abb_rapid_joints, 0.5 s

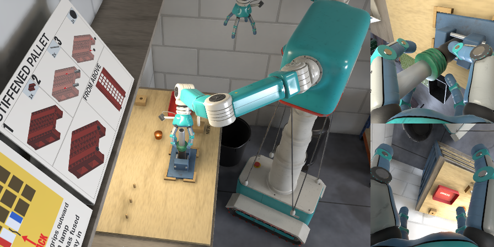R joints 93 34 -62 100 100 -101 -3, 391 -48 360, 0 0 -100, 0 100 0, 126, tips 0 -73 123, 72 0 123, 0 72 123, -72 0 123. L joints 62 74 -84 99 -112 99 23, 374 523 146, -26 58 -78, 89 -18 -43, 64, tips 0 39 123, 38 0 123, 0 -39 123, -39 0 123. Torso joints 531. Base. Camera -129 1388 1388, 33 -58 -74, -87 -49 0
T_ROB_R: MoveAbsJ [93.4,33.7,-62.1,100.2,99.9,-100.5,-2.9], vmax, fine, tool0;
T_ROB_R: g_MoveTo 126.1;
T_ROB_R: Set_thumb [0.0,-72.6,123.2];
T_ROB_R: Set_index [72.4,0.0,123.3];
T_ROB_R: Set_middle [0.0,72.4,123.3];
T_ROB_R: Set_ring [-72.4,0.0,123.3];
T_ROB_L: MoveAbsJ [61.6,74.1,-84.1,99.4,-111.6,98.8,23.4], vmax, fine, tool0;
T_ROB_L: g_MoveTo 63.9;
T_ROB_L: Set_thumb [0.0,38.6,123.0];
T_ROB_L: Set_index [38.4,0.0,123.1];
T_ROB_L: Set_middle [0.0,-38.7,123.4];
T_ROB_L: Set_ring [-39.3,0.0,123.0];
Set_torso [531.0];
Set_base [0.0,0.0,0.0];

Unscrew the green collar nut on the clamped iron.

T_ROB_R: Set_ring [-72.3,0.0,123.3];
T_ROB_L: MoveAbsJ [55.6,94.0,-92.3,127.6,-151.0,69.2,-11.1], vmax, fine, tool0;
T_ROB_L: g_MoveTo 63.7;
T_ROB_L: Set_thumb [0.0,38.6,122.5];
T_ROB_L: Set_index [38.2,0.0,122.7];
T_ROB_L: Set_middle [0.0,-38.6,123.5];
T_ROB_L: Set_ring [-39.1,0.0,123.8];
Set_base [0.1,0.1,0.0];
